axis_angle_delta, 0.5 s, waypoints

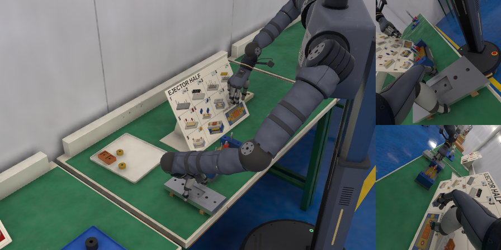R 330 -261 143, 0 1 -100, 49 87 1, 39, tips 15 20 124, 24 74 126, 6 74 125, -10 40 66, -22 39 60. L 449 226 33, 0 -1 -100, 48 88 -1, 87, tips 15 3 124, 24 -99 125, 6 -99 126, -10 -40 66, -21 -39 60. Base. Camera 269 1363 1115, 15 -81 -57, -98 -18 0

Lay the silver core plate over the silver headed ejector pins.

right position: -0.1 0.0 0.0; gripper: 3.9; thumb: 0.0 0.0 0.0; index: 0.0 0.0 0.0; middle: 0.1 0.0 0.0; ring: 0.0 0.0 0.0; little: 0.0 0.0 0.0
left position: 0.0 0.0 0.0; rotation: 0.42 -0.76 0.50 0.4; gripper: 6.9; thumb: 0.2 -4.4 -0.4; index: -0.1 2.3 0.2; middle: 0.0 2.2 -0.1; ring: 0.0 0.0 -0.5; little: 0.1 0.0 -0.3
base: 0.0 0.0 0.0
